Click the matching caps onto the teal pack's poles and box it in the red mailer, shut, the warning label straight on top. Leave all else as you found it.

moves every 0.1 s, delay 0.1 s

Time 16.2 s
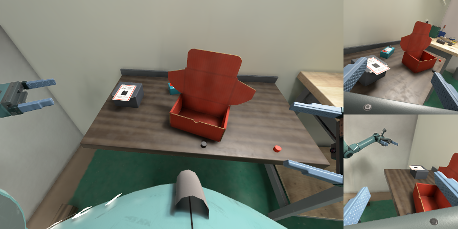C547 R558560292409509540534462586110e592609221 L406573342589507546546496411110e392595255 E505546

hold
R500498500 L500498500
R500492500e500492500 L500492500e500492500
R500484500e499483500 L500484500e500483500
R500477500e500478500 L500477500e500478500
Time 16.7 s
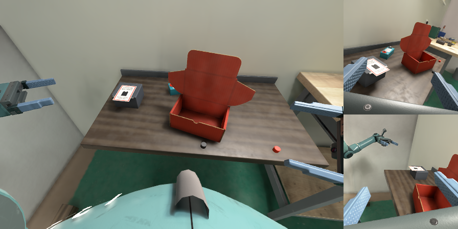C547 R558560292409509540534462586110e592610221 L406572342589507546546496411110e392596255 E505546

R500473500e504476503 L500473500e499477501
R500474500e504477502 L500474500e499477501
R500478500e500479500 L500477500e499478500
R500480500e499480500 L500480500e500479500
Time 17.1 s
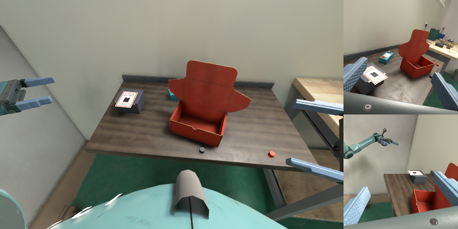C547 R558558292409509540534462586110e593610222 L406571342589507546546496411110e391596256 E505546

R500480500e500480500 L500480500e500480500
R500480500e500480500 L500481500e500480500
R500481500e499480499 L500481500e501480500
R500484500e496480497 L500483500e501480499
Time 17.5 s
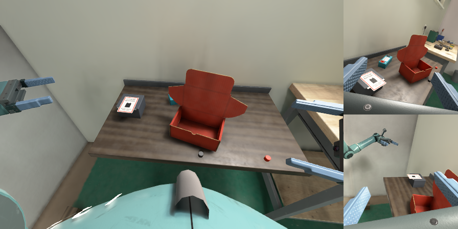C547 R558558292409509540534462586110e593610222 L406571342589507546546496411110e391596256 E505546

R500489500e495484496 L500489500e502484499
R500496500
hold
hold
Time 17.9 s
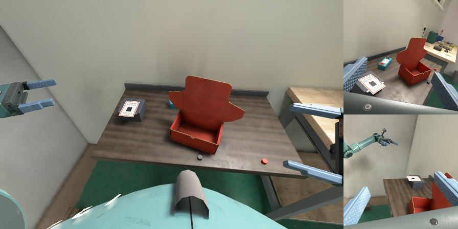C547 R558561292409509540534462586110e592609221 L406573342589507546546496411110e392595255 E505546

hold
hold
hold
L499499501501499501500
L498499503502498503500
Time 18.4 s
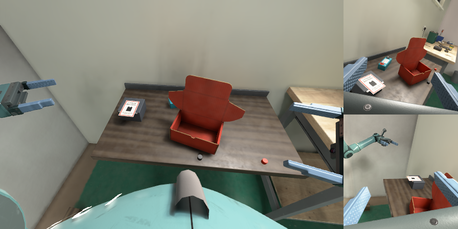C547 R558560292409509540534462586110e592609221 L406573342589507546546496411110e392595255 E505546

L497500506503497505500
L495500509504495506500e495496498
L493499511506493509500e493495496
L490498513507491512500e492494496
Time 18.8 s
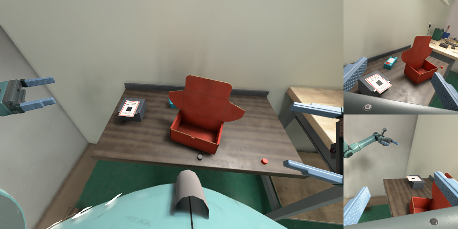C547 R558560292409509540534462586110e592609221 L405573344586510550550503414110e391594255 E505546

L488497515509491514500e492492496
L486496517511490517500e491491496
L484494519513489520500e490490495
L482492520515488523500e489489495
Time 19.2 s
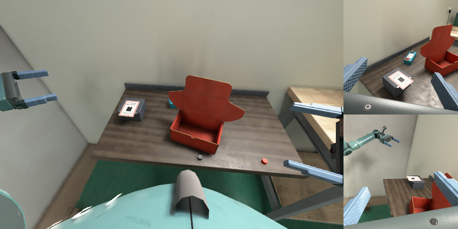C547 R558560292409509540534462586110e592609221 L400572350575520563558526423110e387591254 E505546

L479488521517488526500e488487495
L478483521519488529500e488486495
L478478520520488532500e488485495
L480473519522489534500e488484494
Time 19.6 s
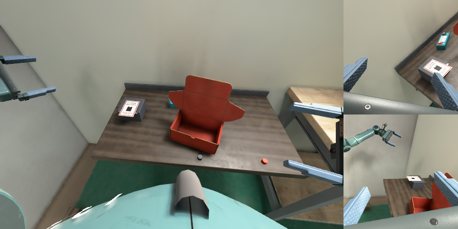C547 R558560292409509540534462586110e592609221 L391567359553527580553564444110e382586251 E505546

L482469517523490536500e488483495
L486464515524491539500e488483495
L491460513526492541500e489483495
L498459510527493542500e490483495
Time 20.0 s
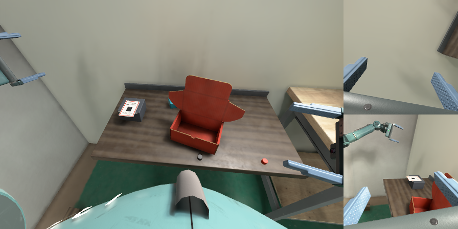C547 R558560292409509540534462586110e592609221 L383553367527519595513596477110e377578249 E505546

L505458506527494542500e492485496
L513460502527495541500e493487495
L519463498528496541500e495490496
L524468493529496540500e496492496
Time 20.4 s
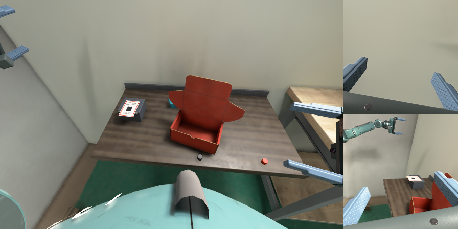C547 R558560292409509540534462586110e592609221 L385536370514492599453587514110e373571247 E505546

L528473488530496539500
L533478482532496539500
L538482475534496539500e499498495
L545487466537496541500e498497493
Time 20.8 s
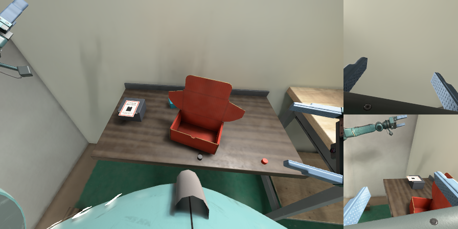C547 R558560292409509540534462586110e592609221 L397524365523460589413533537110e372569246 E505546

L551492457539496543500
L553500454538496542500
L550507455536498539500
L546514458532499536500e501503493
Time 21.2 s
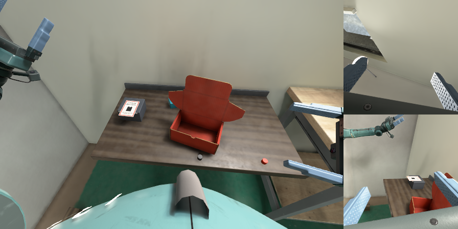C547 R558560292409509540534462586110e592609221 L418520348551441563414456528110e372569243 E505546

L543520461530499535500e502505493
L538524466527498533500e501503493
L533528470525499533500e500502493
L527531474524499532500e501503494
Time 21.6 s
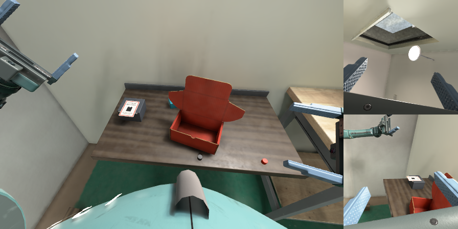C547 R558560292409509540534462586110e592609221 L436528332578452540450414496110e372570240 E505546

L522534479523499531500e501502494
L519537482522499530500e501502493
L514538485521499529500e501501493
L509539488520500529500e501501493
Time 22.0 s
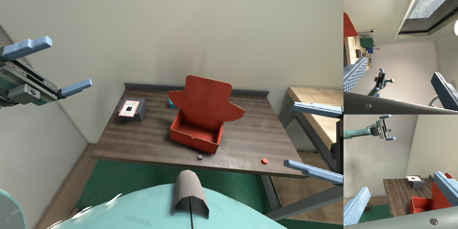C547 R558560292409509540534462586110e592609221 L447543322594482530493407464110e373571237 E505546

L504538491518500529500e501501494
L499537494517500527500e501501494
L496535496516500526500e500500493
L493533498515500526500e500499495
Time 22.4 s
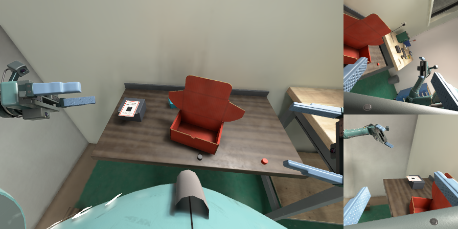C547 R558560292409509540534462586110e592609221 L449559318594514530530425440110e373572233 E505546

L490530499513500525500e501501495
L487528501512500523500e501501495
L486524502511500521500e501500495
L485521502509500520500e500500496
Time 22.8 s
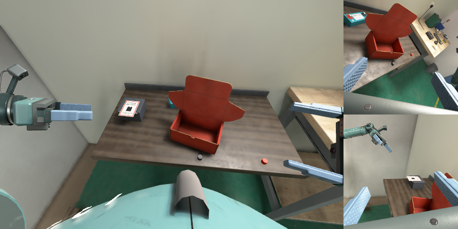C547 R558560292409509540534462586110e592609221 L445572317584540536552454428110e374573231 E505546

L485518502508500518500e500500496
L485515503507500516500e500500496
L486512503507500515500e501500497
L487510502506500513500
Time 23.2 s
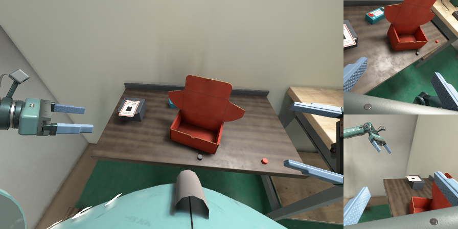C547 R558560292409509540534462586110e592609221 L439580318571557542561479424110e374573229 E505546

L489509502504499511500
L490507502503499509500
L492504502503500507500
L494503501502500505500
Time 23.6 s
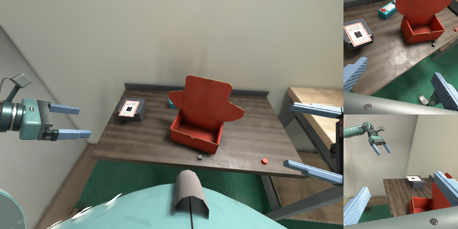C547 R558560292409509540534462586110e592609221 L433584319560565547564496423110e374572228 E505546

hold
L499501500
hold
L500500500500500500500
hold
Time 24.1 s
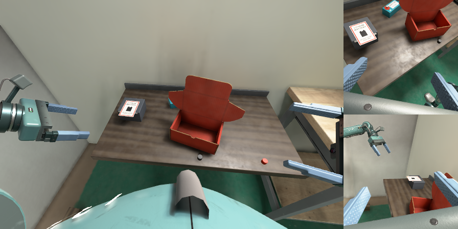C547 R558560292409509540534462586110e592609221 L432585319557567548564500423110e374572227 E505546

E499499
E485489
E463472
E445459
E447460
E465473
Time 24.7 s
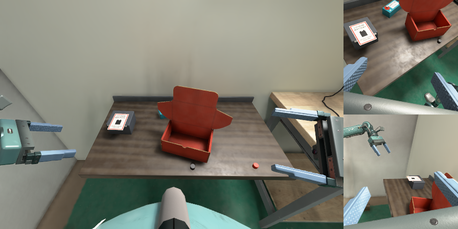C542 R550562298405509529524462590110e592611231 L422587310551567554573500431110e375574212 E499541

hold
hold
hold
hold
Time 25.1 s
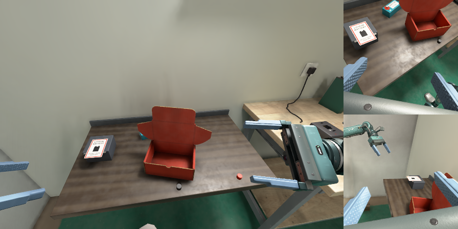C536 R541564303402509518513462592110e591613241 L412589299544567560580500441110e378576196 E492536

hold
hold
R506510506495505497460 L518511505500502500460
R511520512491509493460 L536521510500505500460
R514525514489511491460 L544525513501506499460
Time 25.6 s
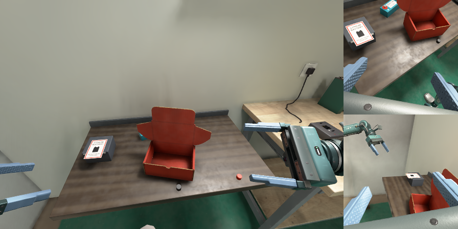C536 R543567304403513522516466593101e592613240 L418592300545567559579500439105e378576197 E492536

R514525514489512491460 L543524513501506499460
R513522512489511492460 L539523511501505499460e485482530
R511520511491509493467 L533521509501504500462e497506528
R511520511491509493500 L533520510501504500500e508532525
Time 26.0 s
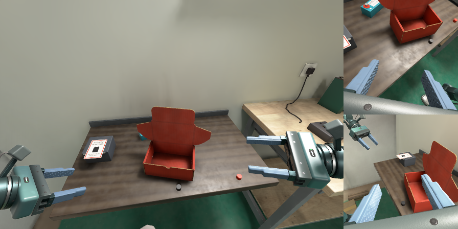C536 R548577310410529533527479594065e596610235 L435602306551566555574500433069e371568208 E492536

R513522512490511493500 L538522512501505499500e518547527
R514524513489512492500 L542524512501506499500
R515525513489511492500 L544525512500506499500
R515524512489511491500 L543525512500506499500
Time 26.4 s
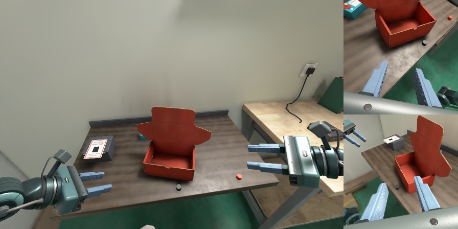C536 R554587315420544541540489591045e599608233 L452612311556565552568500427045e377585219 E492536

R515524512488512491500 L543525513501506499500
R515524512489511492500 L542525512501506499500
R515525512489511492500 L542525512501505500500
R513520509491510493500 L543525512500505500500
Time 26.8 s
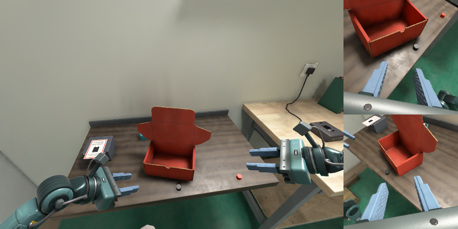C536 R560597320434561544554497584045e604605233 L470622316561563547561500421045e391601230 E492536

R507509504495505496500 L542524512500506499500
R501502501 L541524512501506499500
L541525512501506499500
L542525512501505499500
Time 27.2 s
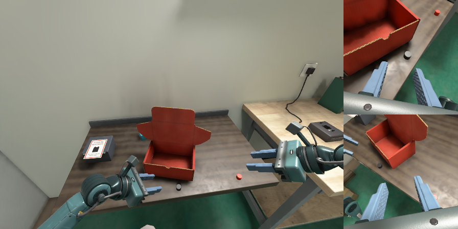C536 R563601322440567544559500581045e606603234 L489633322566562542554500416045e404609239 E492536

L542525513501505499500
L535520510500505500500
L517510505
hold
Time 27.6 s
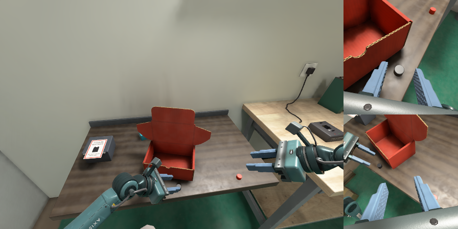C536 R563601322440567544559500581045e606603234 L505642326569562538548500412045e417613247 E492536

hold
hold
hold
L506507503500500499491
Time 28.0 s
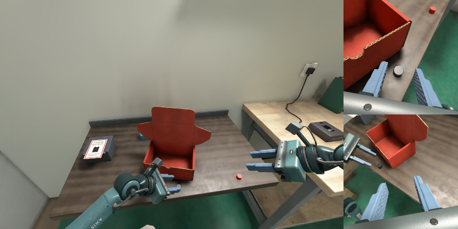C536 R563601322440567544559500581045e606603235 L505642326569562538548500412045e418613248 E492536

L512515506
L513518506
L509516504
L504514502
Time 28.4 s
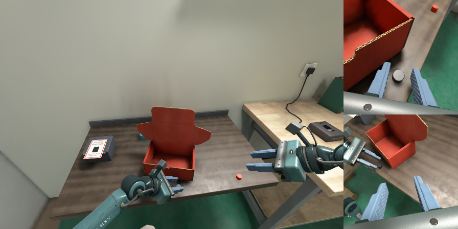C536 R563601322440567544559500581045e606603234 L509648328569561538548500412036e422614249 E492536

L501512501
L500508500
hold
hold
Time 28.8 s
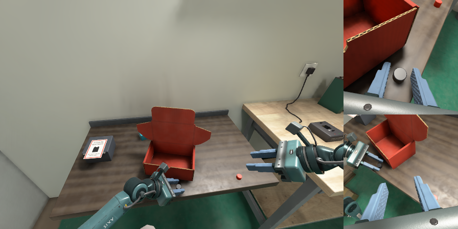C536 R563601322440567544559500581045e606603234 L510652329569561538548500412036e424615250 E492536

L499500500500500501464
hold
hold
hold
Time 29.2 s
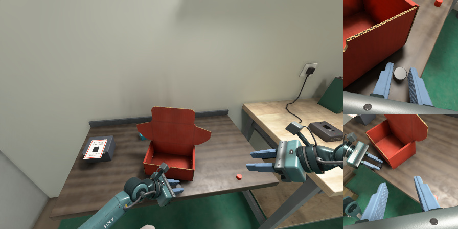C536 R563601322440567544559500581045e606603235 L510652329569562538548500412022e424615250 E492536

hold
hold
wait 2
L497483499500499500500
L491467498
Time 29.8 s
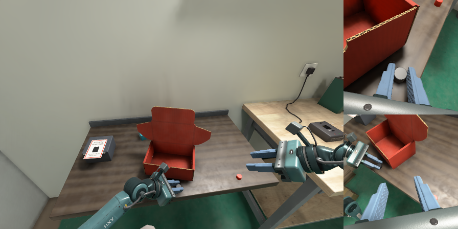C536 R563601322440567544559500581045e606603234 L510652328569562538548500412021e424615250 E492536

L478463496501497500500
L464468495501496500500
L456472497500495500500
L453475500500495500500
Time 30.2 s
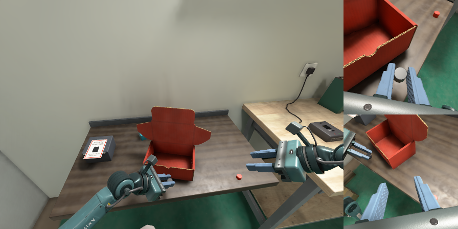C536 R563601322440567544559500581045e606603235 L498637327567562542552501415021e415613247 E492536

L452479504500494500500
L450482506501494501500
L449484509501494501500
L449486511500494500500
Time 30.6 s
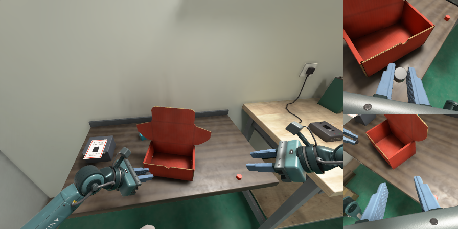C536 R563601322440567544559500581045e606603235 L477628329562562548560502420021e402607242 E492536

L449488512500494500500e478485491
L449489513500494500500
L448491513500494500500
L448492513501494500500
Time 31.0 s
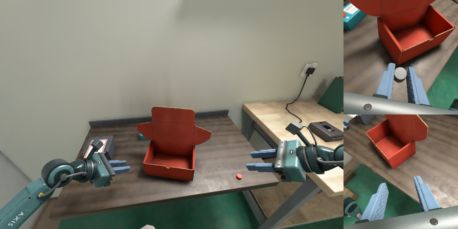C536 R563601322440567544559500581045e606603235 L455623334558562553567502425021e391600238 E492536

L448492513500493500500
L448492513500493500500
L448492513500493500500
L447492513500493500500
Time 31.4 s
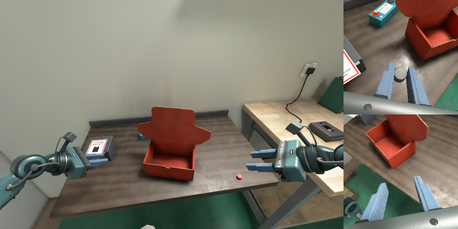C536 R563601322440567544559500581045e606603235 L432620339553562558573502432021e384593235 E492536

L447492513500493500500
L448492513500494499500
L448491512500493499500
L447491512500493500500
